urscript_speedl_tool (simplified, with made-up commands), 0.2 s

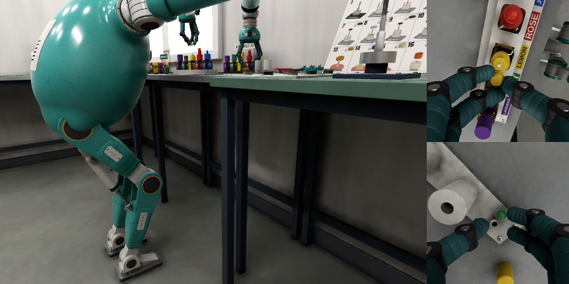R 155 -20 1154, 0 100 0, -100 0 7, 18, tips 0 -18 146, 12 17 147, -12 17 147. L -106 -126 1286, 12 99 2, -69 10 -72, 0, tips 0 11 145, 12 -11 147, -12 1 142. Base. Camera 883, 0 28 96, 100 2 0

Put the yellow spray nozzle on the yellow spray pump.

right: speedl(in_tool([0.000, 0.000, 0.000, 0.00, 0.00, 0.00]), a=5)
right: rq_move(218)
right: set_thumb([0.000, 0.000, 0.000])
right: set_index([0.000, 0.000, 0.000])
right: set_middle([0.000, 0.000, 0.000])
left: speedl(in_tool([-0.004, 0.005, 0.049, 0.00, 0.00, 0.00]), a=5)
left: rq_move(255)
left: set_thumb([0.000, 0.000, 0.000])
left: set_index([0.000, 0.000, 0.000])
left: set_middle([0.000, 0.000, 0.000])
set_base([0.000, 0.000, 0.00])
